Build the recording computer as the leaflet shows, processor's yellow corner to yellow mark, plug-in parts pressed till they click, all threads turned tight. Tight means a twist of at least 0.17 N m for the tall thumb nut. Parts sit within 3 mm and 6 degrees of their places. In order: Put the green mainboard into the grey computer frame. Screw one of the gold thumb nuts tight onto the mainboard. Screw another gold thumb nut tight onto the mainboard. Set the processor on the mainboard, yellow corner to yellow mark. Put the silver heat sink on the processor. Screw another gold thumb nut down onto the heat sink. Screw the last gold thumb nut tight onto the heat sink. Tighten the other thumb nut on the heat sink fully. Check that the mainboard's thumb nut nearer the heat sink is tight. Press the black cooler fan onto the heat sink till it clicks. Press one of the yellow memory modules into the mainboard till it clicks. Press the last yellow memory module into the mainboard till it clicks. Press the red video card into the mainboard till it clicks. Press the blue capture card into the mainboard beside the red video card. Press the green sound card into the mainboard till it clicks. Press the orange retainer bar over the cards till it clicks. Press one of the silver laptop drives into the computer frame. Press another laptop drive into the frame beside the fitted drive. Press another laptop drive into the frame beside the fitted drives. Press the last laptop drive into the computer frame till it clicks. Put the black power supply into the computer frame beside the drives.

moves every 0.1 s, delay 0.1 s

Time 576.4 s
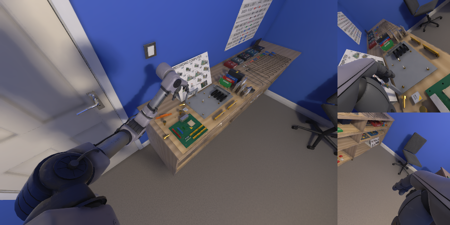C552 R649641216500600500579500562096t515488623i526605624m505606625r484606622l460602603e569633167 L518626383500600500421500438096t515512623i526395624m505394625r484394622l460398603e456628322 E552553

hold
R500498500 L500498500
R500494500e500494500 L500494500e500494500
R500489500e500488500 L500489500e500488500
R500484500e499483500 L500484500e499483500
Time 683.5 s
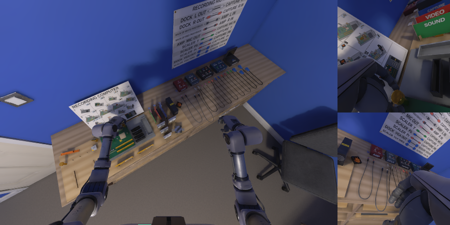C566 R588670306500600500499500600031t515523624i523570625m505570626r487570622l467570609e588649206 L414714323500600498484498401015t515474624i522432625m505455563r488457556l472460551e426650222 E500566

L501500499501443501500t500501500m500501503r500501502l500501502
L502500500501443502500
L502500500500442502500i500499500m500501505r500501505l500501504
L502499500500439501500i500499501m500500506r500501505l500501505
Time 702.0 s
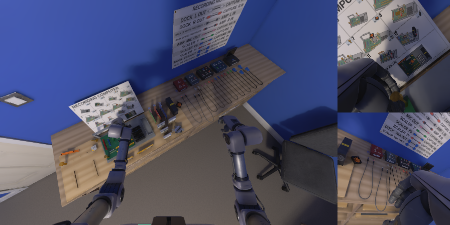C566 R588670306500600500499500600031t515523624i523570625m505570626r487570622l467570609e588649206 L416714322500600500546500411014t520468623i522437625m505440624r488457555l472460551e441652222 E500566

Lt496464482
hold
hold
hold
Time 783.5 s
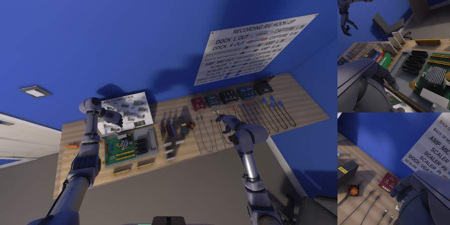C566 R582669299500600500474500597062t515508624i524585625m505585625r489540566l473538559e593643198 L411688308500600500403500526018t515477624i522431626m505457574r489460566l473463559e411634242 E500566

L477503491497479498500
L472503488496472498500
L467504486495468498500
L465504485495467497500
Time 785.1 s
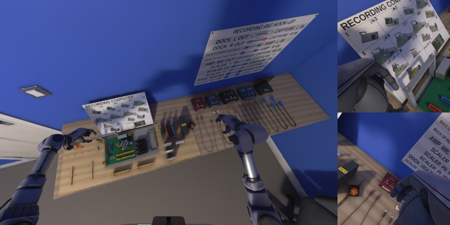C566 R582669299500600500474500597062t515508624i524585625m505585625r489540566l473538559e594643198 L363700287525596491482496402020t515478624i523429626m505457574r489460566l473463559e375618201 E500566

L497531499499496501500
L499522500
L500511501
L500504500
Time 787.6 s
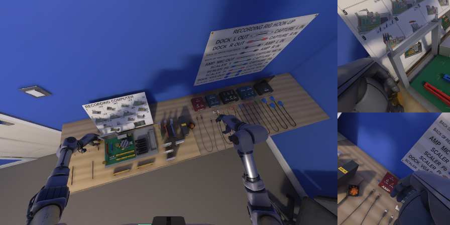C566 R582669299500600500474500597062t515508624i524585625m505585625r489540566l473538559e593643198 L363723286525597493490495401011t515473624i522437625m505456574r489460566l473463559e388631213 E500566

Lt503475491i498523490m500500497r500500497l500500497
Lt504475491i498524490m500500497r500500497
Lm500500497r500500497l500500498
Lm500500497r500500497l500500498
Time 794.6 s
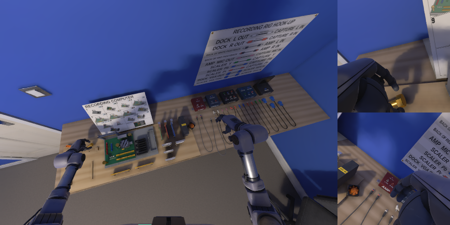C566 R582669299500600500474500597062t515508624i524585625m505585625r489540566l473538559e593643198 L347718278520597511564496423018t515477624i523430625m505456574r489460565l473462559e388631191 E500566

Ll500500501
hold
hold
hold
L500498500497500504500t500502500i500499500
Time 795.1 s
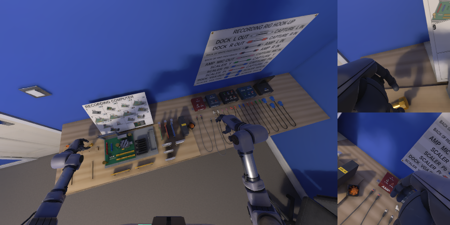C566 R582669299500600500474500597062t515508624i524585625m505585625r489540566l473538559e593643198 L347716278520597512564496423018t515477624i523430625m505457574r489460566l473462560e386629189 E500566

L502496501495500509500
L504494502492500515500
L505492503489500520500
L505490504487500524500
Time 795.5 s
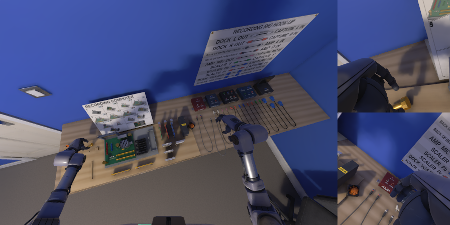C566 R582669299500600500474500597062t515508624i524585625m505585625r489540566l473538559e593643198 L347714277508600505564499423020t515478624i523429625m505457574r489460566l473462560e388631188 E500566

L506490504486500526500
L507490504486500526500
L506492504487500525500
L504498503488500522500
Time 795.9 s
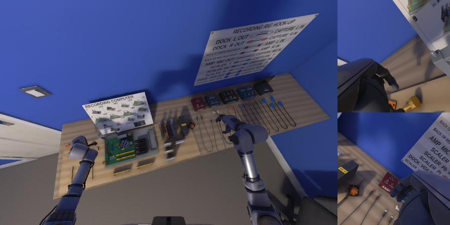C566 R582669299500600500474500597062t515508624i524585625m505585625r489540566l473538559e593643198 L348710278477597488563506423020t515479624i523429625m505457574r489460566l473462560e398638192 E500566

L503504502491501516500
L502509501495501509500
L501511500497500504500
L501508500
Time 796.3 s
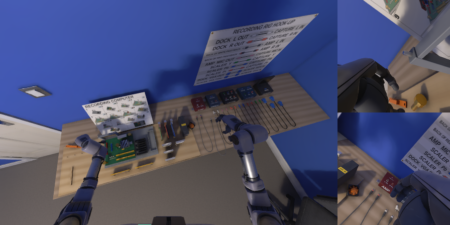C566 R582669299500600500474500597062t515508624i524585625m505585625r489540566l473538559e593643198 L349710279452584475561512421020t515479624i523429625m505457574r489460566l473462560e407644198 E500566

hold
hold
hold
L500508500500500501500
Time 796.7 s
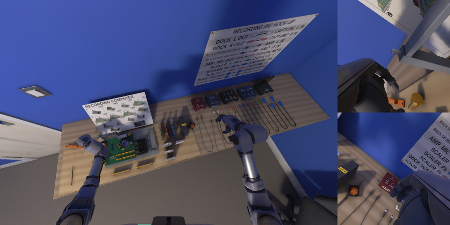C566 R582669299500600500474500597062t515508624i524585625m505585625r489540566l473538559e593643198 L349712279450583474561511421020t515479624i523429625m505457574r489460566l473462560e409645199 E500566

L500516500
L501520500
L501518501
L500516500500500501500
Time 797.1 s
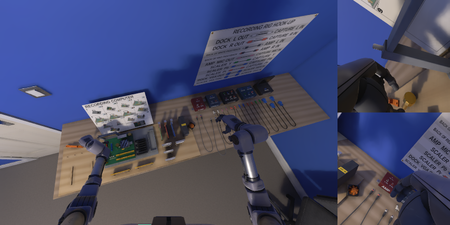C566 R582669299500600500474500597062t515508624i524585625m505585625r489540566l473538559e593643198 L349716279450582473561512421020t515479624i523429625m505457574r489460566l473462560e411645202 E500566

L500514500
L500508500
L500502500
L500500500
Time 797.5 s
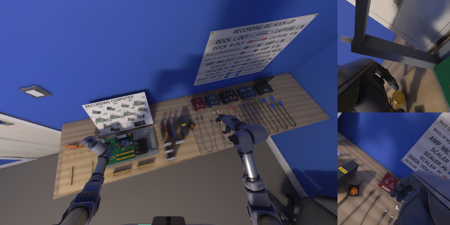C566 R582669299500600500474500597062t515508624i524585625m505585625r489540566l473538559e593643198 L349723279449582473561512421020t515479624i523429625m505457574r489460566l473462560e413646206 E500566

Lt500499500i500501500
Lt500495500i499504500
hold
Li499504500
Lt500497500i499504500
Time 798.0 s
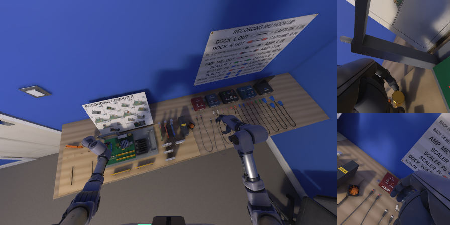C566 R582669299500600500474500597062t515508624i524585625m505585625r489540566l473538559e593643198 L349723279449582473561512421015t515475624i522432625m505457574r489460566l473462560e413646206 E500566

Lt500497500i499504500
Lt500497500i499505500
Lt500499500i500499500
Lt501492498i499509497m500500499r500500499l500500499
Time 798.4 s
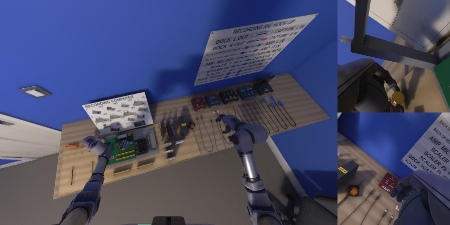C566 R582669299500600500474500597062t515508624i524585625m505585625r489540566l473538559e593643198 L349723279449582473561512421011t515472624i522436626m505457574r489460566l473462560e413646206 E500566

Lt502483495i499518493m500500497r500500497l500500497
Lt503476492i498525490
Li498523490m500500497r500500497l500500497
Lt504475491i498523490m500500497r500500497l500500498
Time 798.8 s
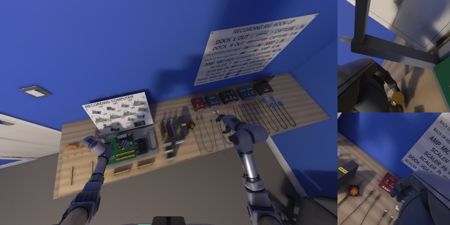C566 R582669299500600500474500597062t515508624i524585625m505585625r489540566l473538559e593643198 L349723279449582473561512421008t513471624i522438625m505456571r489460563l473462557e413646206 E500566

Lm500500497l500500498
Lt506476491m500500497r500500497l500500498
hold
L500496500t507476492m500500497r500499497l500499498
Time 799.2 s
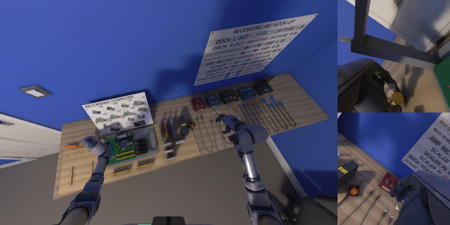C566 R582669299500600500474500597062t515508624i524585625m505585625r489540566l473538559e593643198 L349723279449582473561512421007t511470623i522439625m505456568r489460561l473462555e413646206 E500566

L500492500
L500488500t507476492m500500497r500499498l500499498
L500488500
L500492500
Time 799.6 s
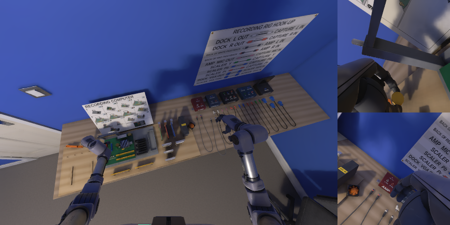C566 R582669299500600500474500597062t515508624i524585625m505585625r489540566l473538559e593643198 L349720279449582474560512421008t512470624i522439625m505456565r488459557l473461553e412646204 E500566

Lt507476491m500499499r500499499l500499499
hold
hold
L500494500
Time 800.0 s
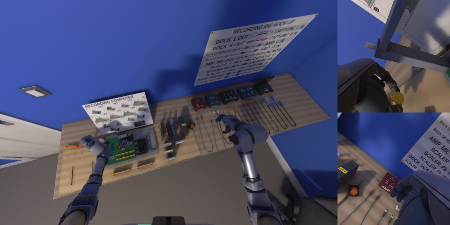C566 R582669299500600500474500597062t515508624i524585625m505585625r489540566l473538559e593643198 L349718279449582473561512421008t513470624i522438625m505456563r488458556l472460551e411646203 E500566

L500489500
L499488500
L500490500
L500493500
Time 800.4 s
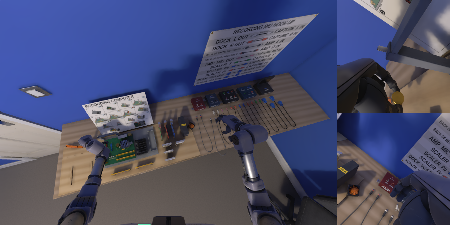C566 R582669299500600500474500597062t515508624i524585625m505585625r489540566l473538559e593643198 L349715279449582473560512421008t513470624i522438625m505455563r488457556l472460551e410645201 E500566

hold
hold
hold
B500496503
Lt507476492 B499485513
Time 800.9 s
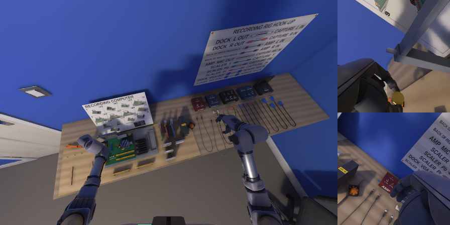C566 R582669299500600500474500597062t515508624i524585625m505585625r489540566l473538559e593643198 L349713279449582473560512421008t513470624i522438625m505455563r488457556l472460551e410645200 E500566

B497470527
B496456541
B496446549
B497442553
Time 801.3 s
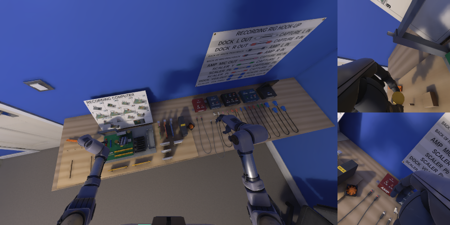C566 R581672303500600500472500596062t515508624i524585625m505585625r489540566l473538559e594646203 L348716279450582472562512422009t514471624i522438625m505455563r488457556l472460551e410648201 E500566

B497443552
B497449547
B497460537
B498475523
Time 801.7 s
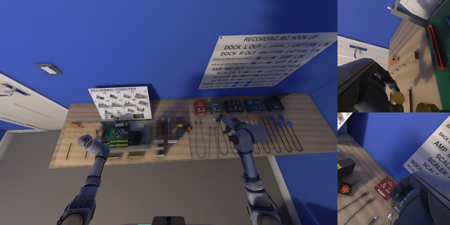C565 R579670304500600500472501596062t515508624i524585625m505585625r489540566l473538559e592644204 L346714279450582473562512423009t515471624i522438625m505455563r488457556l472460551e408646202 E500566

B499490510
hold
hold
hold
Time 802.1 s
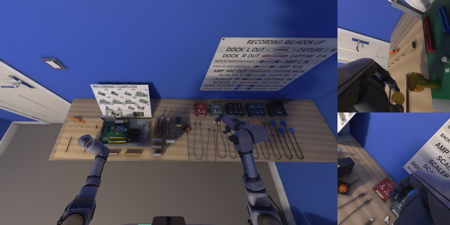C565 R582669305500600500474500597062t515508624i524585625m505585625r489540566l473538559e593643204 L348713285449582474560512421009t515471624i522438625m505455563r488457556l472460551e409645206 E500566

hold
hold
L500498500
L501490500
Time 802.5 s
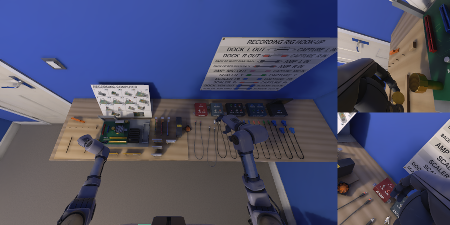C565 R582669305500600500474500597062t515508624i524585625m505585625r489540566l473538559e593643204 L348713285449582473561512421009t515471624i522438625m505455563r488457556l472460551e409645206 E500566

L501480500
L503472501502499498500
L507469504504498496500
L513473506506496494500
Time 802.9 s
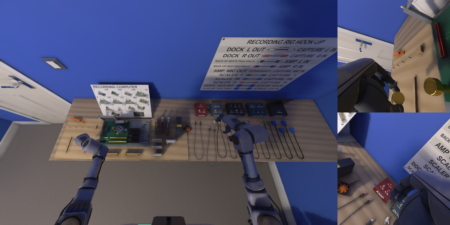C565 R582669305500600500474500597062t515508624i524585625m505585625r489540566l473538559e593643204 L350704285451583475561513422009t515471624i522438625m505455563r488457556l472460551e407644203 E500566

L519481508509494492500
L523490510511493490500
L526495511512493488500
L527497512513493487500
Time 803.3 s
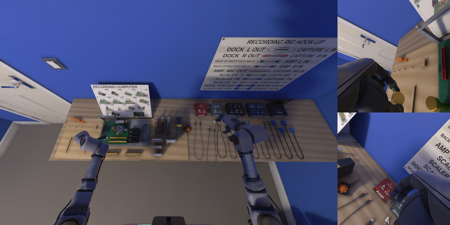C565 R582669305500600500474500597062t515508624i524585625m505585625r489540566l473538559e593643204 L359698289464592484569515430009t515471624i522438625m505455563r488457556l472460551e406643200 E500566

L527498511513493487500
L526498511513493488500
L526498511513493488500
L527498511513493488500
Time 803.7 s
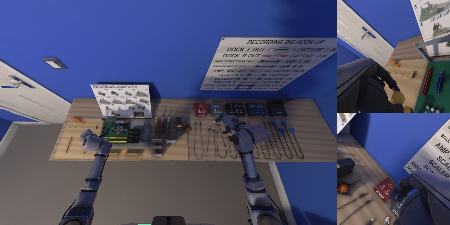C565 R582669305500600500474500597062t515508624i524585625m505585625r489540566l473538559e593643204 L369697294480598497578514439009t515471624i522438625m505455563r488457556l472460551e409645199 E500566

L527498511513493487500
L527498510513493487500
L527498510513493488500
L527499510513492488500
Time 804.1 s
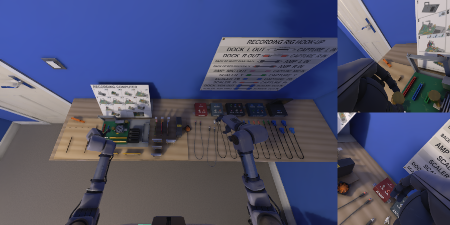C565 R582669305500600500474500597062t515508624i524585625m505585625r489540566l473538559e593643204 L383696300499598517587509451009t515471624i522438625m505455563r488457556l472460551e414647198 E500566

L527499511513492487500
L527499511513493487500
L528500511513493488500
L528500510514493488500
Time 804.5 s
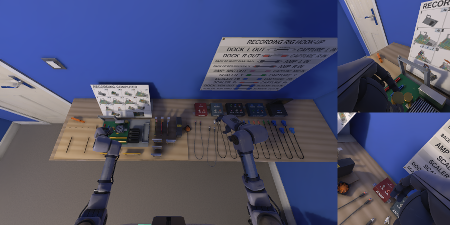C565 R582669305500600500474500597062t515508624i524585625m505585625r489540566l473538559e593643204 L395695305514592536593501462009t515471624i522438625m505455563r488457556l472460551e422649197 E500566

L527500510514493488500
L526502510513493488500
L525505510511494489500
L519515508509496492500
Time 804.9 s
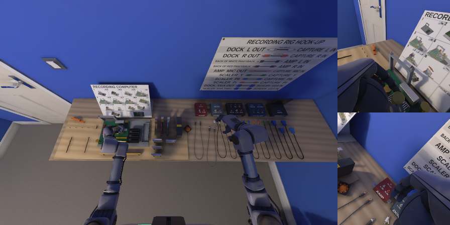C565 R582669305500600500474500597062t515508624i524585625m505585625r489540566l473538559e593643204 L407696310524580555595491472009t515471624i522438625m505455563r488457556l472460551e431651196 E500566

L512524505506497494500
L506525502
L502519500
L500510499501500500500
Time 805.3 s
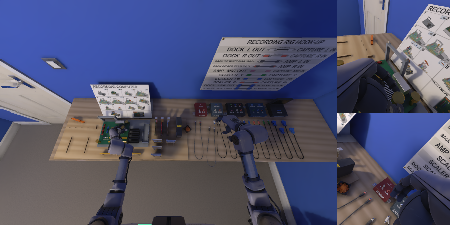C565 R582669305500600500474500597062t515508624i524585625m505585625r489540566l473538559e593643204 L412703313527574561596486474009t515471624i522438625m505455563r488457556l472460551e437652197 E500566

hold
hold
hold
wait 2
L499502500501500498500
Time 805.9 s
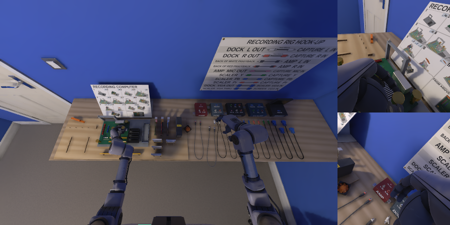C565 R582669305500600500474500597062t515508624i524585625m505585625r489540566l473538559e593643204 L412706312527573562596486474009t515471624i522438625m505455563r488457556l472460551e437652197 E500566

L499503500502500497500
L499503500503500496500
L499503500503500496500
L499504500
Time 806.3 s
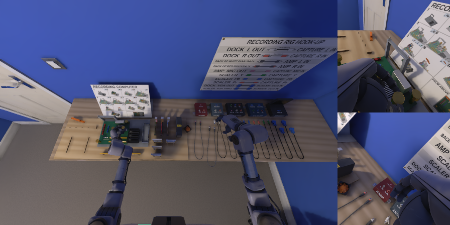C565 R582669305500600500474500597062t515508624i524585625m505585625r489540566l473538559e593643204 L412707313531570564595482474009t515471624i522438625m505455563r488457556l472460551e435651197 E500566

L500506500
L501506500t505475490
L500506500
L500505500
